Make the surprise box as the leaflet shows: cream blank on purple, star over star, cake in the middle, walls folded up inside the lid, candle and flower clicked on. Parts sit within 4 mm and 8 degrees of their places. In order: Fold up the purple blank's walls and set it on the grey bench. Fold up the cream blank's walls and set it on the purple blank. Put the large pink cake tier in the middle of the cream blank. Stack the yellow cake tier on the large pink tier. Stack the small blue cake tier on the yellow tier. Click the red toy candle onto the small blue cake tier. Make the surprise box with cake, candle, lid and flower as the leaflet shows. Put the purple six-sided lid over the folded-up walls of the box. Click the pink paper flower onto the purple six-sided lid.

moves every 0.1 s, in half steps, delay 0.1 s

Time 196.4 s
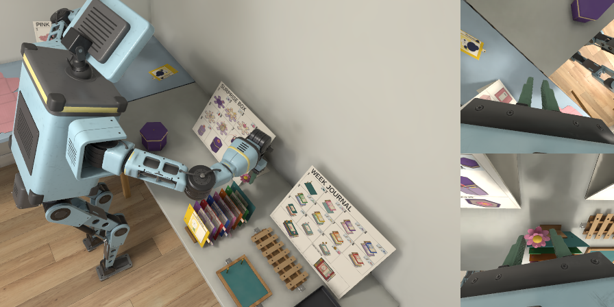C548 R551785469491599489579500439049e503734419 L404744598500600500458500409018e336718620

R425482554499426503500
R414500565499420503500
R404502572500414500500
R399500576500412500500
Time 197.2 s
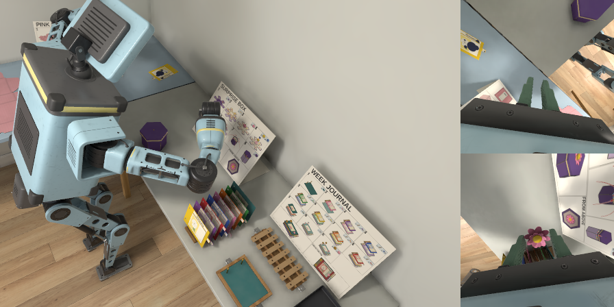C548 R510781497509599488581500559049e504733426 L404744598500600500458500409018e336718621

R399500578500410500500e503488571
R397500577501412502500
R397500577501412502500
R398500578500410500500
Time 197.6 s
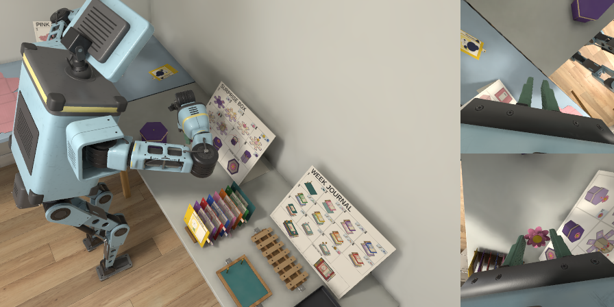C548 R488780514514599497524500597049e505731441 L404744598500600500458500409018e336718620

R398500578500410500500
R399500576500412500500
R402500573500416500500
R417502561500426500500
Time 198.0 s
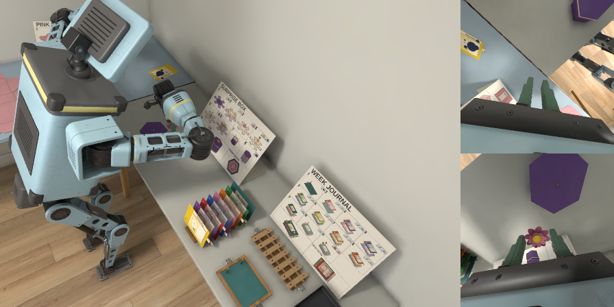C548 R465781531513599506457500590049e501731461 L404744598500600500458500409018e336718620

R434506549500438500500
R448516539501444502500
R458522531503448501500
R476516516502468499500
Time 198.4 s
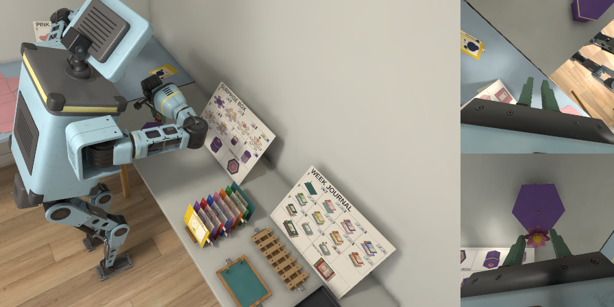C548 R451783541509599512420500560049e495731474 L404744598500600500458500409018e336718620

R493506504500490500500
hold
hold
R495508491500500500500
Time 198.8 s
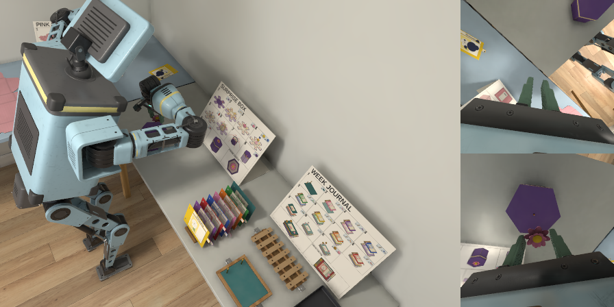C548 R449784543507599513415500553049e494732476 L404744598500600500458500409018e336718620

R488520483
R484530478500498500500
R484534476
R490532482500498500500
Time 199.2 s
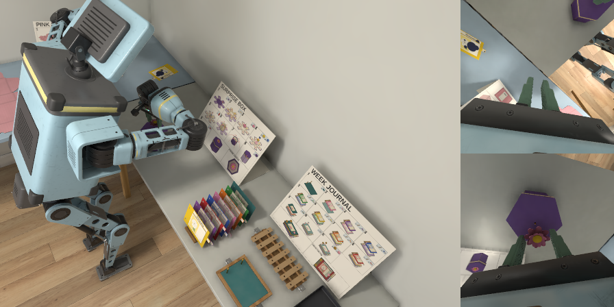C548 R446789539507599513414500552049e494734475 L404744598500600500458500409018e336718620

R495524491
R499514496
R500506500
hold
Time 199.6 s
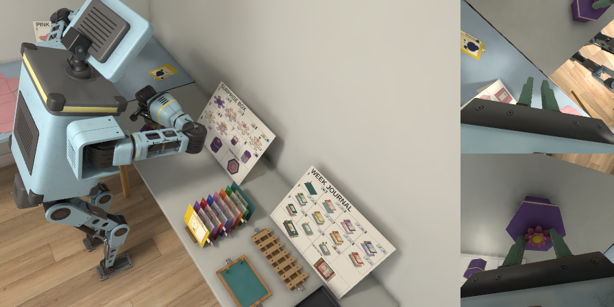C548 R445794537507599513414500551050e494737474 L404744598500600500458500409018e336718620

hold
R500506500
R500516500500500500504
R501520502
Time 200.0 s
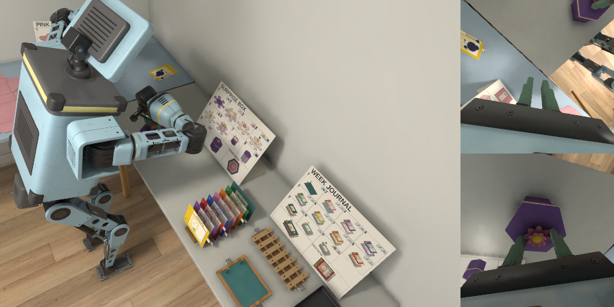C548 R445795537507599513414499551050e494738474 L404744598500600500458500409018e336718620

R500518500
R500516500
hold
R500508500
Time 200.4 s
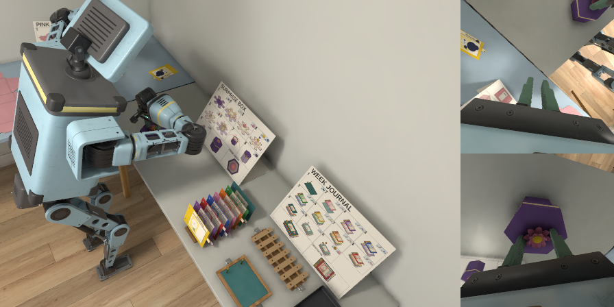C548 R445796537508599514414500551050e494739474 L404744598500600500458500409018e336718620

R500502500
hold
R500502500
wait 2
R500496500
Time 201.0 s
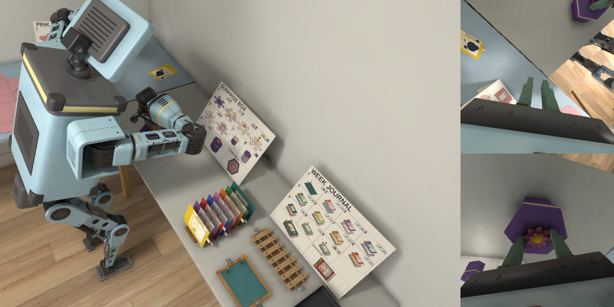C548 R445796537507599513414500551050e494739474 L404744598500600500458500409018e336718620

R500490500
hold
hold
hold
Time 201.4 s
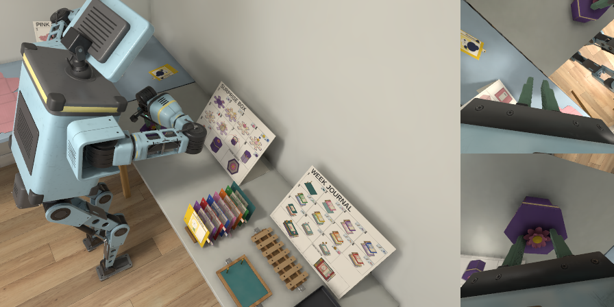C548 R445795537507599513414499551050e494738474 L404744598500600500458500409018e336718620

R500506500
R500512500500500500512
hold
hold
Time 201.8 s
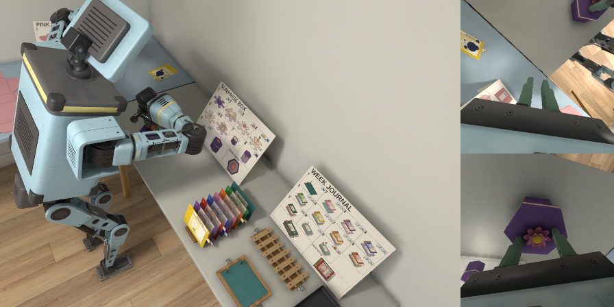C548 R445796537507599513414500551062e494739474 L404744598500600500458500409018e336718620

hold
hold
R500486500
R499468498
R497446497498500501500
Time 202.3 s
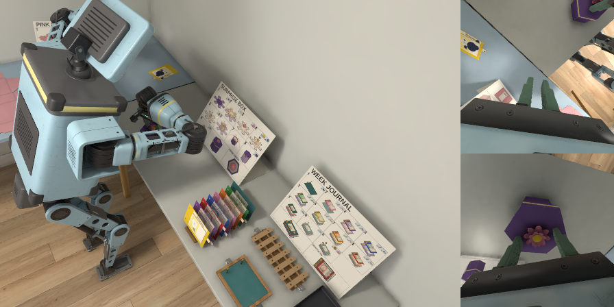C548 R445794537507599513414499551062e494738474 L404744598500600500458500409018e336718620

R489428493496500501500
R475416483493500504500
R464408474488500508500
R463412472485500507500
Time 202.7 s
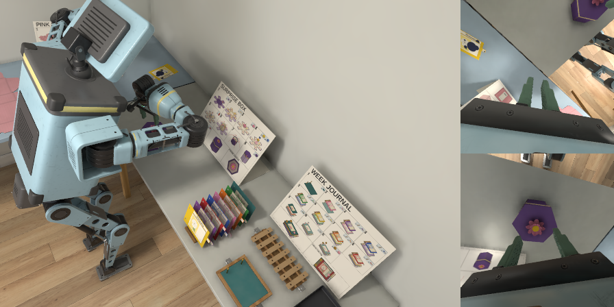C548 R441778534505599509414499551062e494730476 L404744598500600500458500409018e336718620

R466424475487500506500e492444520
R475444481491500505500e495440510
R483462487495500504500e496456506
R491480492
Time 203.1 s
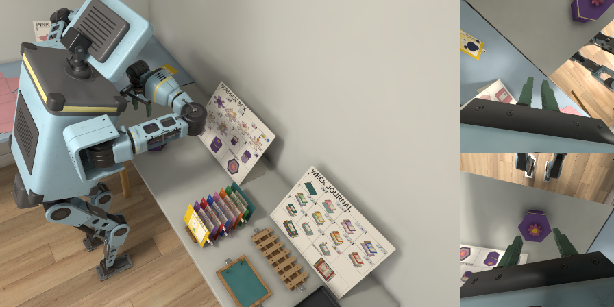C548 R435763530501600502414500551062e493718479 L404743598500600500458500409018e336718620

R497494499498500501500
hold
hold
hold
